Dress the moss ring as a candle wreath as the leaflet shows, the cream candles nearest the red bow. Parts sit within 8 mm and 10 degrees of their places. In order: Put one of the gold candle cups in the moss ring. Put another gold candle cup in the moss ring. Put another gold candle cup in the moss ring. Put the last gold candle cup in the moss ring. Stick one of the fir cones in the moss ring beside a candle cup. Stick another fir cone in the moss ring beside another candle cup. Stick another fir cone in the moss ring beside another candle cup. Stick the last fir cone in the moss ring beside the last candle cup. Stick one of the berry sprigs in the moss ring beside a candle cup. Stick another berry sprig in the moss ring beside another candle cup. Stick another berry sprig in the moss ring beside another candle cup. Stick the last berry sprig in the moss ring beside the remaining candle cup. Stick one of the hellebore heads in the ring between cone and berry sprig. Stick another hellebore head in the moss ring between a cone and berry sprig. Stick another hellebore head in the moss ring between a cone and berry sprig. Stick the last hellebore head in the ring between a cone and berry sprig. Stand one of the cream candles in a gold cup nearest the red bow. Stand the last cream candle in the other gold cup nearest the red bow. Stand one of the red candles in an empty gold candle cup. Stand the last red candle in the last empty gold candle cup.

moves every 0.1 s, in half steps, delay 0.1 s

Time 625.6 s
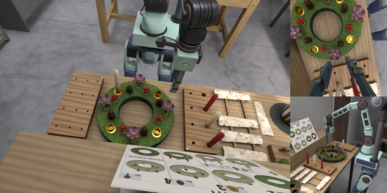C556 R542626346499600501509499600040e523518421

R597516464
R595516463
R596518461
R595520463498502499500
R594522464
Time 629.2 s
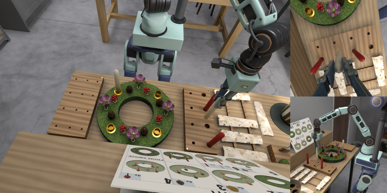C556 R575628336500600499510501599021e534526407

R416482558502498501500
R413490559
R412496558
R411500559502498501500
R411506559
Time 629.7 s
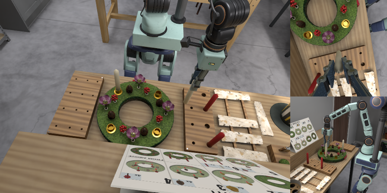C556 R552625352501600499509501600021e525517427

R412510560
R417514556502498501500
R423516553
R440518540
R463516525
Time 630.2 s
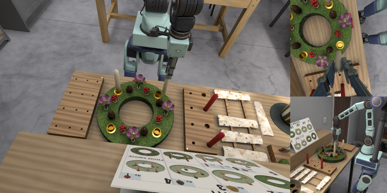C556 R531629366501600499507501600021e522513441

R484510512
hold
hold
hold
R498516499
R497530501
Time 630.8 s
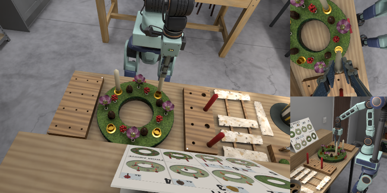C556 R529631368500600500508500600021e522513440

R498530499
R500522500
R499518502
R500520500
R500524500
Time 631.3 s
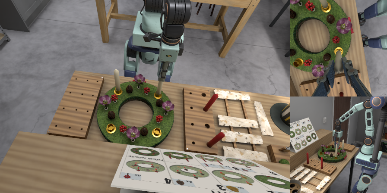C556 R528638368500600500508500600021e521514436

R500524500
R501516503
hold
R500502500
hold
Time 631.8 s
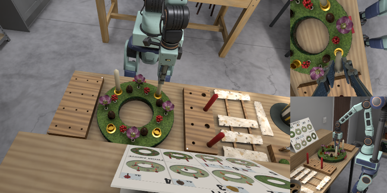C556 R528642368500600499508501600021e521515434

R500502500502500501519
hold
R500500500500500500500
hold
R500498500
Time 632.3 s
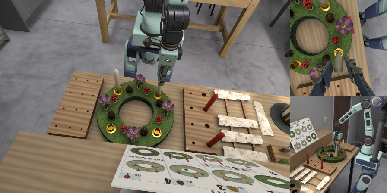C556 R528642368500600500507500600040e521515433

R500496500
R500492500
R500472500
R501452498
R504438498
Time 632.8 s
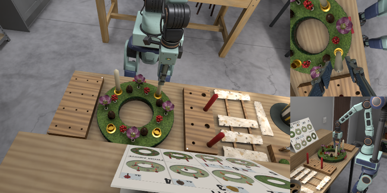C556 R528637368500600500508500600040e522514438

R514438496
R546452487
R580472477500502500500
R599492472
R607504471
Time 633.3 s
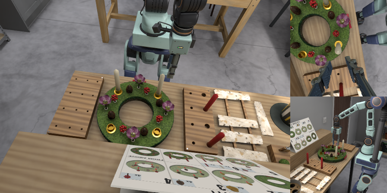C556 R540625364500600499508501600040e524514438

R608514472501502498500
R607518471
R605522470498502499500
R602524471498502499500e527526433
R601528473
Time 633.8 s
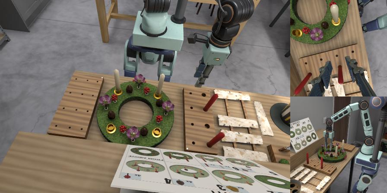C556 R569629357499600500510500600040e531519420

R592530472499502497500
R568526482
R544522488
R519512495
hold
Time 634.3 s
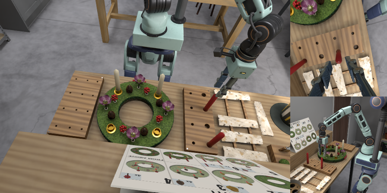C556 R588636351499600500511500599040e538526409

hold
hold
hold
R498518499
R498538499
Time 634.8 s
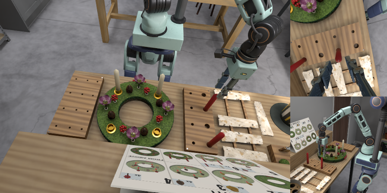C556 R589636351500600500511500599040e538526409

R500552500
R500554500
R499546502
R500534500500500500476
R500518500
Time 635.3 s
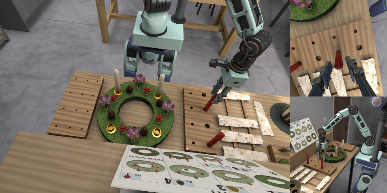C556 R588649351500600500511500599040e541530404

R500506500
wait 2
R500500500
R500500500500500500493
R500496500500500500504
R500476500
